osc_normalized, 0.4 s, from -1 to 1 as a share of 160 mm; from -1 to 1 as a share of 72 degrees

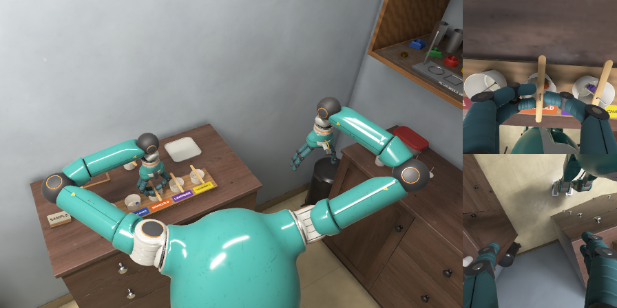R 283 -336 210, 0 0 -100, 0 100 0, 126, tips 0 -75 146, 12 74 147, -12 74 147. L 381 222 51, -1 1 -100, 35 -94 -1, 10, tips 0 14 130, 12 -13 131, -12 -13 131. Base. Camera -545 149 1099, 71 -16 -69, -19 -98 4

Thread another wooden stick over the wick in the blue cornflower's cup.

[0.000, 0.000, 0.000, 0.000, 0.000, 0.000, -1.00, 0.000, 0.000, 0.000, 0.000, 0.000, 0.000, 0.000, 0.000, 0.000, 0.000, 0.000, 0.019, 0.000, 0.000, 0.000, 0.78, 0.000, 0.000, 0.000, 0.000, 0.002, -0.006, 0.000, 0.001, -0.006, 0.000, 0.000, 0.000]
